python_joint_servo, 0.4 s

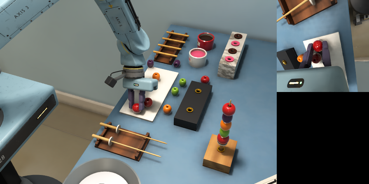R joints -45 55 9 106 -61 57 -7, 403 294 31, 16 -49 -86, -97 7 -22, 25. Torso joints 531. Camera 739 -334 740, -33 66 -68, 91 40 -5
arm.servo_j([-0.777, 0.955, 0.160, 1.850, -1.072, 0.993, -0.114])
arm.gripper.move(0.025)
torso.move(0.531)

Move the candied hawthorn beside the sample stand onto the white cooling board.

arm.servo_j([-0.777, 0.956, 0.160, 1.850, -1.072, 0.992, -0.113])
arm.gripper.move(0.034)
